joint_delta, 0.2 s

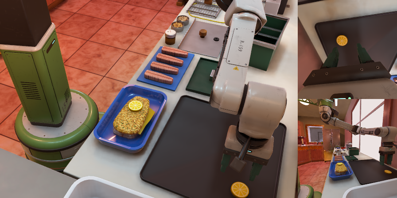R joints 24 69 96 75 109 80 2, 662 -508 929, -1 1 -100, -97 23 1, 58. Torso joints 563. Base. Camera 497 -942 1559, -9 72 -69, 99 12 0

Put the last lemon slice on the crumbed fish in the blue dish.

R538495497411491472548500 B500500500
